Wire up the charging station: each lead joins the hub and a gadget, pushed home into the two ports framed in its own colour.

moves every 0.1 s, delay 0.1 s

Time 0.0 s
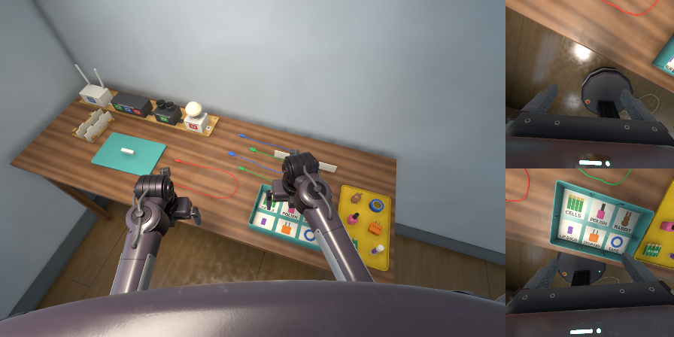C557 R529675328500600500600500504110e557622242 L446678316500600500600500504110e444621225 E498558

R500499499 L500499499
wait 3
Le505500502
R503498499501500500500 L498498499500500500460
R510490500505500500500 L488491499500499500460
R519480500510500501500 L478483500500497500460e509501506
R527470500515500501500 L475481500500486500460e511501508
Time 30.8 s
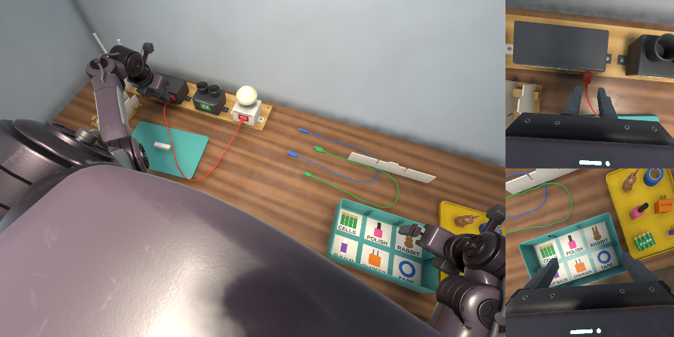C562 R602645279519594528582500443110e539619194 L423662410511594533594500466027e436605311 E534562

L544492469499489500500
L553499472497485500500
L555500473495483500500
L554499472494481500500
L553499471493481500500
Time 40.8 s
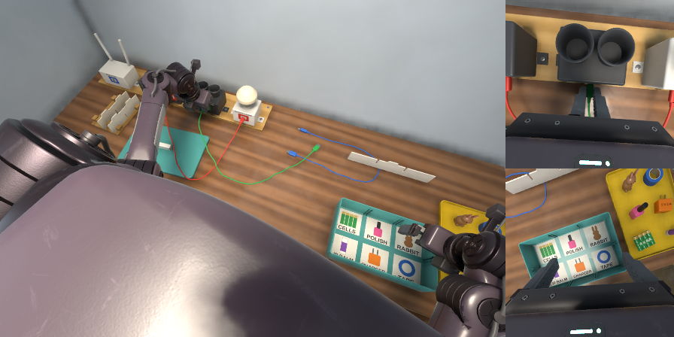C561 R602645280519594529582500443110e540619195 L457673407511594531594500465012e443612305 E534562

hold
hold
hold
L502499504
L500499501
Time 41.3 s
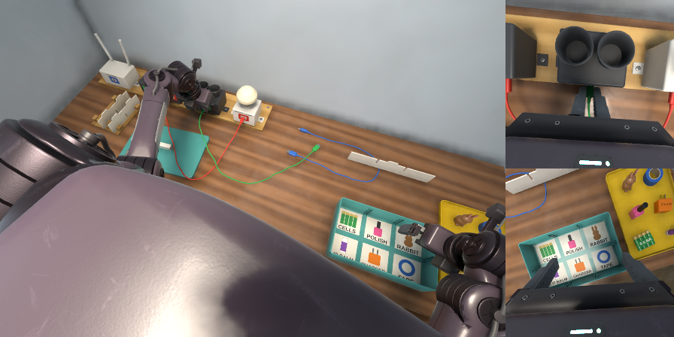C561 R602645280519594529582500443110e540619196 L457673407511595531594500465012e443611306 E534562

L500499499
L500499498
hold
L501499498
hold
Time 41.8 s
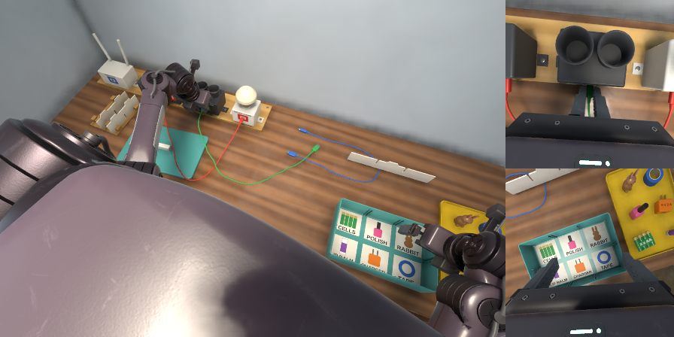C562 R602646279519594528582500443110e539619194 L456673406512594532594500465012e442612302 E534562

hold
L500499498500500500515
hold
hold
hold
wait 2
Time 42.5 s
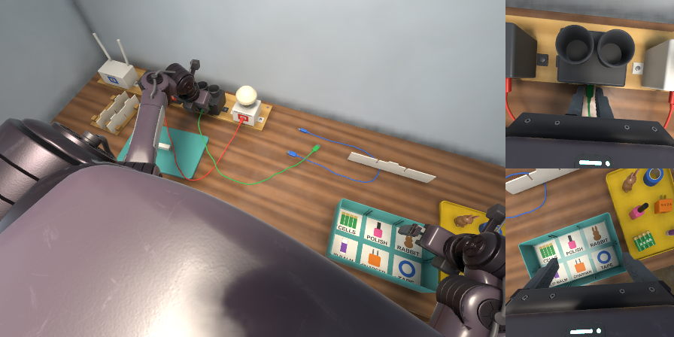C562 R602645279519594528582500443110e539619194 L456673406512594532594500465027e442612302 E534562

hold
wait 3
L499485493
L498471486
L502465476500501500500
L510467471
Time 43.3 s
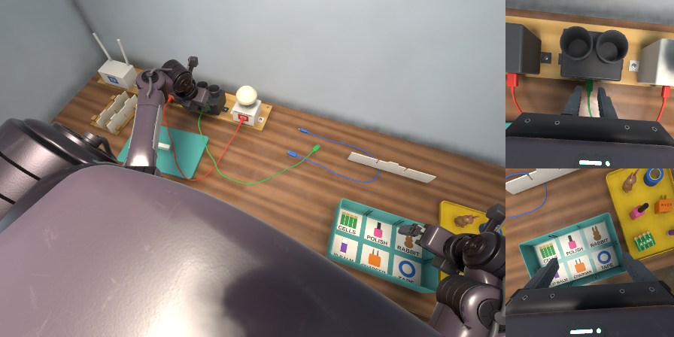C562 R602645279519594528582500443110e539619194 L456665402512594533594500465027e446615297 E534562

L530479474500503500500
L550492480500506500500
L558498483499507500500
L559499483499508500500
L559499483500509500500
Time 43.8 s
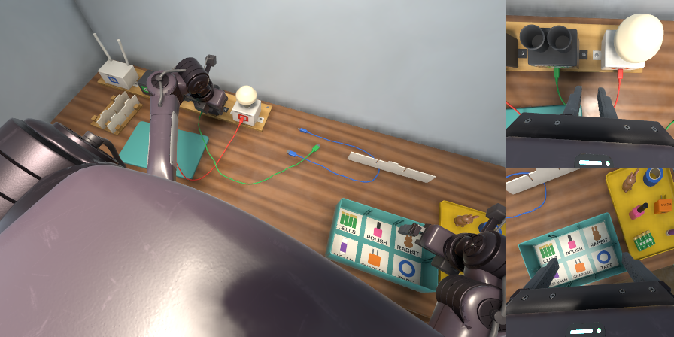C562 R602646279519594528582500443110e539619194 L478658390515594531590500457027e456618291 E534562

L558499482500508499500
L558499482500508499500
L558499483500509500500
L558499483500509500500
L558499483500508499500
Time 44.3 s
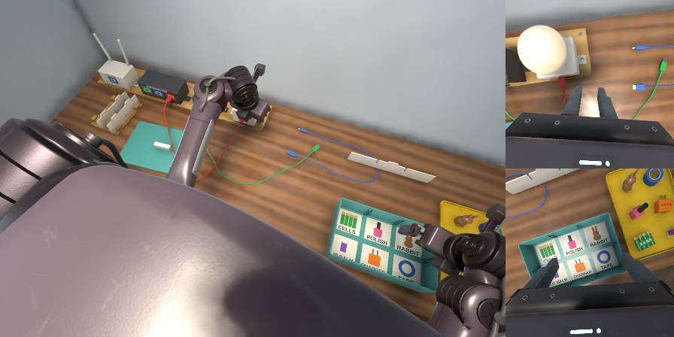C562 R602645279519594528582500443110e539619194 L507658382519594528583500444027e460618290 E534562

L558499483500508499500
L558500483500508500500
L557505483500508500500
L554512484500508499500
L544522487500506499500
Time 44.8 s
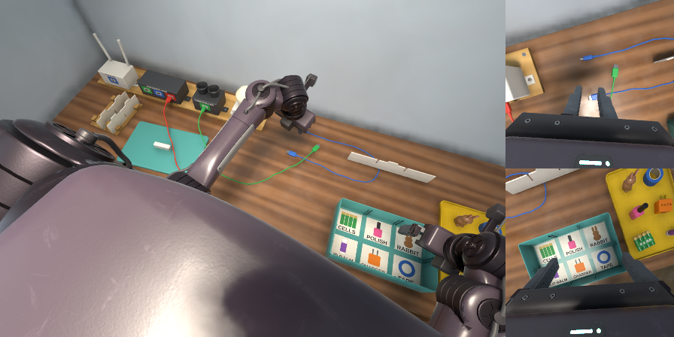C562 R602646279519594528582500443110e539619194 L543660372523594524572500431027e468615299 E534562

L533529490501504499500
L521526493
L512519496
L505509498
hold
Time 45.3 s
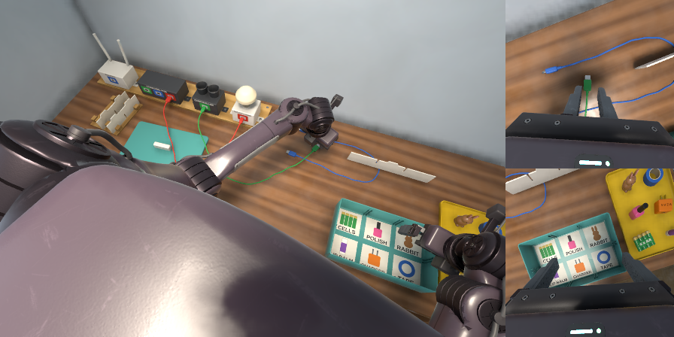C562 R602646279519594528582500443110e539619194 L557673367525594524569500427027e471612303 E534562

L499499499500500500500
hold
L499501500
L499506504500499500500
L499511508500498500500
L499514505500498500500
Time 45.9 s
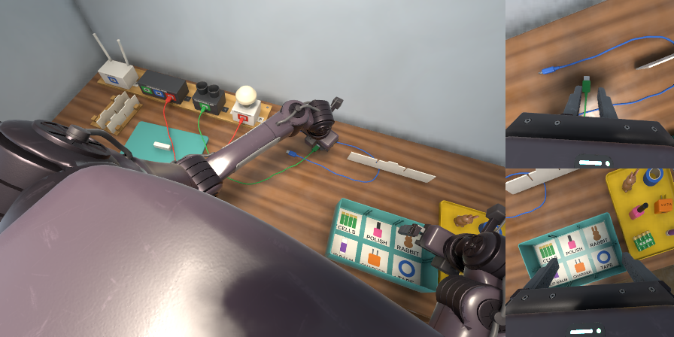C562 R602646279519594528582500443110e539619194 L557675369525594524569500428027e472611304 E534562

L499515501500498500500
L499513499
L499510499
L499508499
L499506499
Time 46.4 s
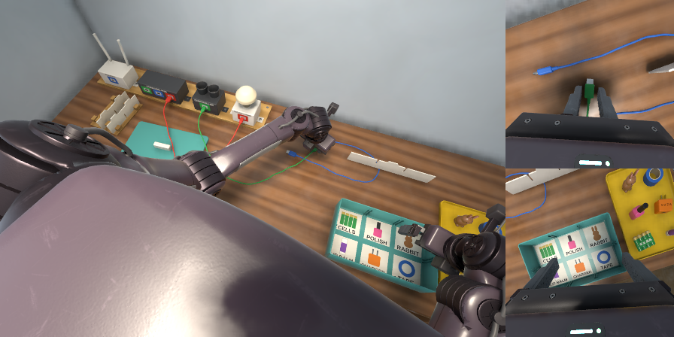C562 R602646279519594528582500443110e539619194 L557682370524594524571500429027e473611305 E534562

hold
hold
L499500500500500500473
hold
hold
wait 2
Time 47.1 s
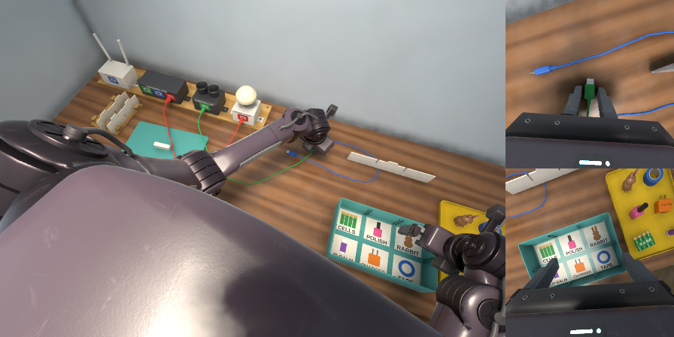C562 R602646279519594528582500443110e539619194 L557684370524594524571500429025e473610305 E534562

hold
hold
hold
L498486500
L494471500
L485459500500499500500
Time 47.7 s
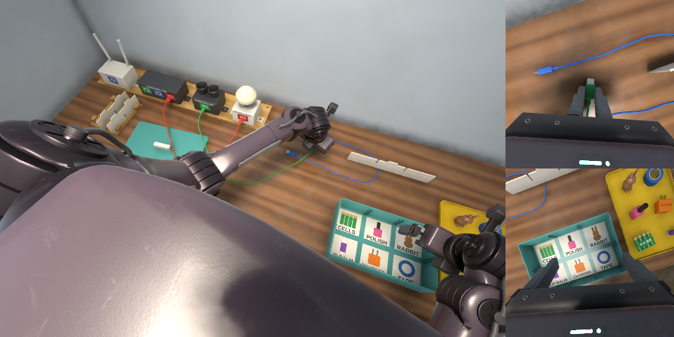C562 R602646279519594528582500443110e538619194 L556680370524594524571500429016e472611305 E534562

L474454501500498500500
L465454503500497500500
L459459503499496500500
L453468504499495500500
L447478504500494500500
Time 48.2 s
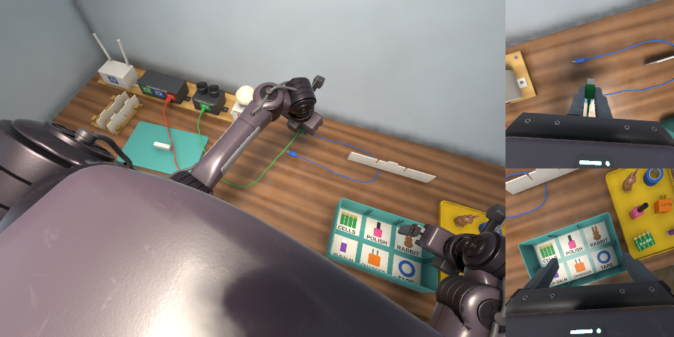C562 R602646279519594528582500443110e539619194 L536655372523594526575500434016e467617293 E534562

L443487504500494500500
L442494505500494501500
L442498505500494501500
L442500505500494500500
L441500504500495500500e506500493
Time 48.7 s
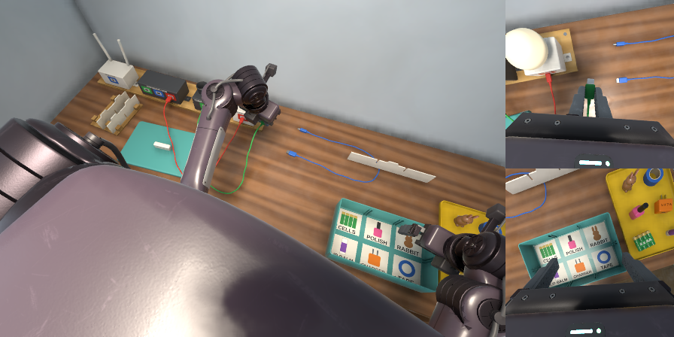C562 R602646279519594528582500443110e539619194 L504652375520594528582500443016e467620281 E534562

L441499505500495501500e509498498
L442500505500494501500e510497501
L443500505500494500500e511497506
L442499505500494500500
L442499504500494500500
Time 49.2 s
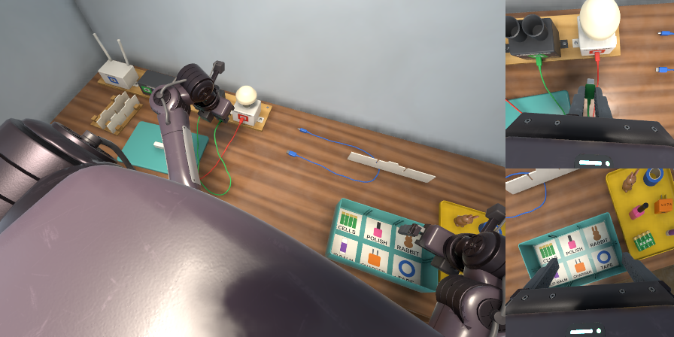C562 R602646279519594528582500443110e539619194 L472652378517594530588500452016e474618283 E534562

L442499505500494501500
L442498505500495501500
L441498505500495501500
L442499505500494500500
L442499504500495500500
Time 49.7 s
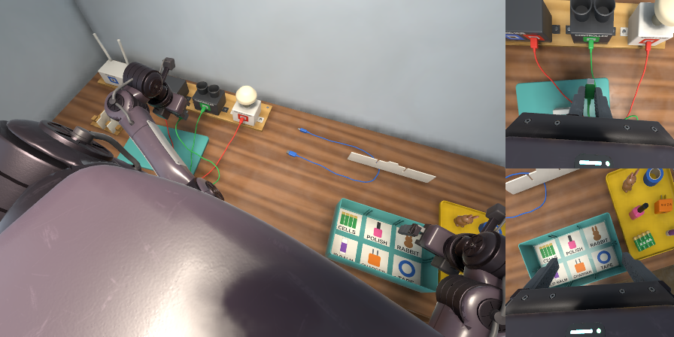C562 R602646279519594528582500443110e539619194 L443652381514594531592500460016e473616292 E534562

L443499504500496501500
L450501503500497501500
L461503502
L479502501
hold
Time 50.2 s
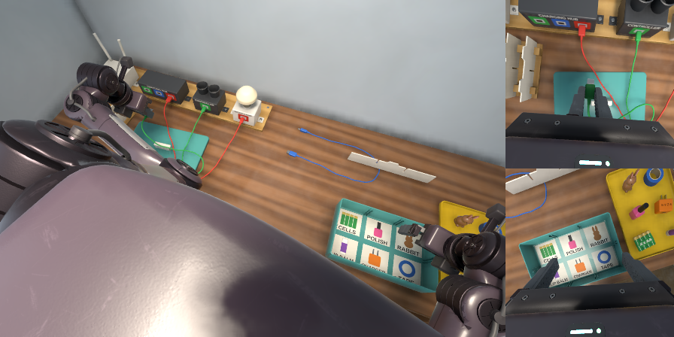C562 R602645279519594528582500443110e540619194 L416654384512594532594500465016e460613303 E534562

hold
hold
hold
B501501500
B506508500
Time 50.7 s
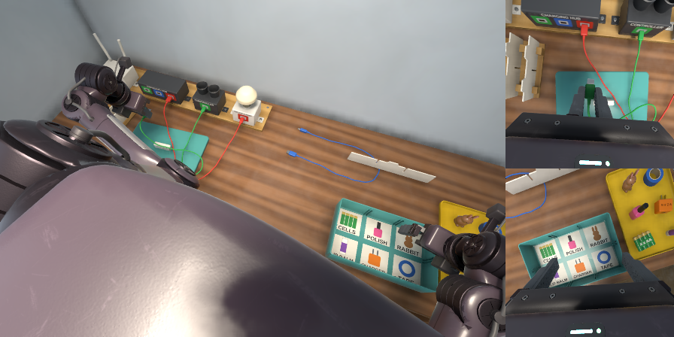C562 R602646279519594528582500443110e539619194 L416654384512594532594500465016e459614303 E534562

B514520499
B521532499
B524536499
B522532499
B514520499
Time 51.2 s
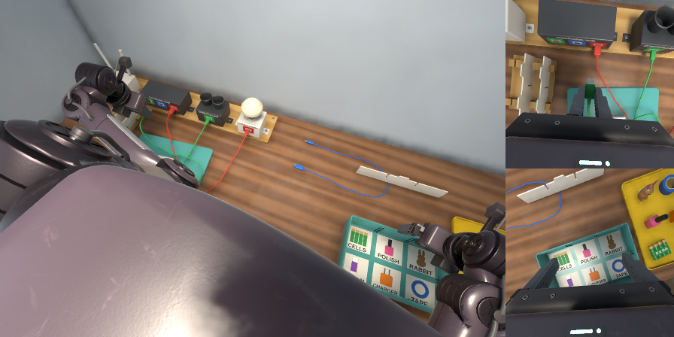C562 R602646279519594528582500443110e541619192 L416654384512594532594500465016e460614300 E534562

hold
hold
hold
hold
hold
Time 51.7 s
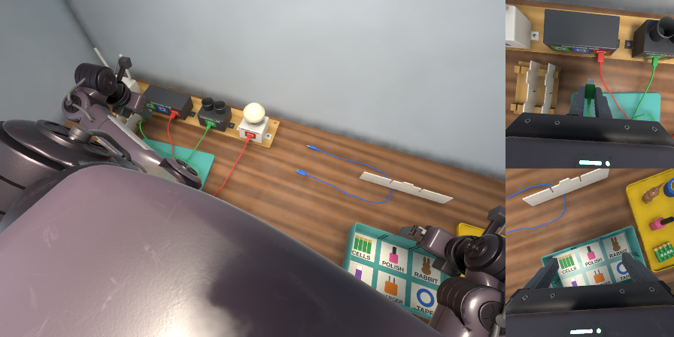C561 R602646280519594529582501443110e537619196 L416653384512594533594500465016e460614304 E534562

hold
hold
hold
hold
hold
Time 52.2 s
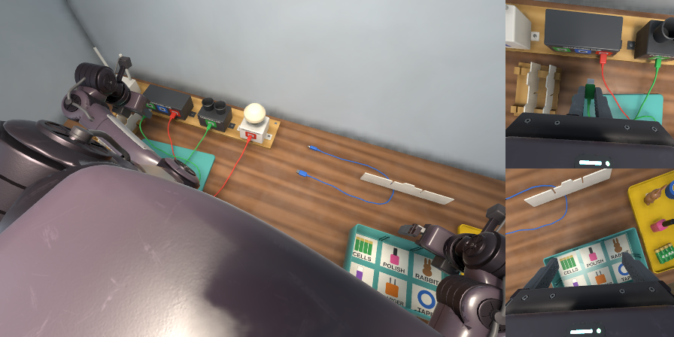C562 R602646279519594528582500443110e539619194 L416654384512594532594500465016e460614303 E534562

hold
L491504508
L482509517
L478520522
L479531523
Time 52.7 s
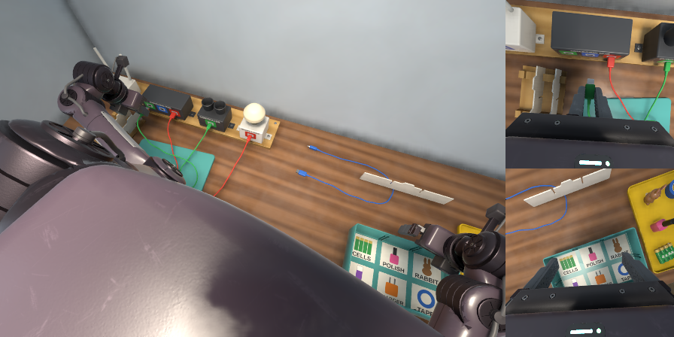C562 R602646279519594528582500443110e539619194 L410659391512594531594500465016e447613303 E534562

L483532522
L488526520
L493517515
L496510511
L497506508
